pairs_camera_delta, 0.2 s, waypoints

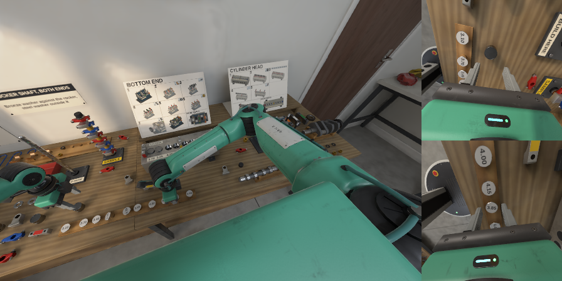R -164 245 625, -1 66 75, -30 -72 62, 45. L -565 242 580, 0 65 76, -30 -72 63, 54. Base. Camera 1478, 0 -66 -76

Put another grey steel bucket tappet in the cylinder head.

R: position x=+0 y=+0 z=+0 | L: position x=-16 y=+27 z=+10 rotation rx=-0.1 ry=-0.1 rz=+0.1 | base forward=+0 left=+0 turn_left=+0.0
